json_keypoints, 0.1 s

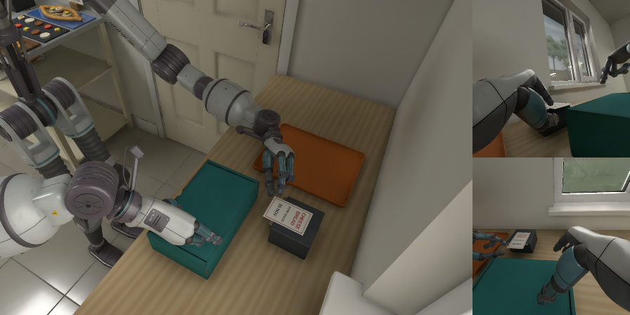R 685 -168 146, 10 53 -84, 97 -22 -2, 76, tips 21 -7 153, 21 123 154, 9 54 93. L 802 63 81, 30 -80 -53, -61 26 -75, 11, tips 22 -36 153, 23 -80 155, 8 -54 93. Base. Camera 919 -467 783, -28 61 -74, 89 45 3
{"right": {"points": [673.3, -231.1, 247.3, 638.7, -157.0, 147.4, 731.8, -178.1, 145.1], "thumb": [20.9, -7.5, 153.3], "index": [21.4, 123.1, 154.2], "middle": [9.0, 53.9, 93.2]}, "left": {"points": [766.1, 158.0, 144.3, 792.8, 66.6, 69.6, 811.7, 58.5, 92.7], "thumb": [21.6, -35.7, 152.9], "index": [23.2, -79.7, 154.5], "middle": [8.4, -54.4, 93.1]}, "base": [0.0, 0.0, 0.000]}

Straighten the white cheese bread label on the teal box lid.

{"right": {"points": [673.4, -231.4, 247.0, 638.9, -157.2, 147.1, 731.8, -178.3, 144.8], "thumb": [20.4, -7.1, 153.3], "index": [21.5, 122.5, 154.3], "middle": [9.1, 53.8, 93.2]}, "left": {"points": [771.9, 144.0, 144.6, 798.5, 52.8, 69.7, 817.7, 44.5, 93.1], "thumb": [21.7, -35.4, 153.0], "index": [22.9, -80.1, 154.6], "middle": [8.5, -54.3, 92.8]}, "base": [0.0, -0.1, 0.000]}
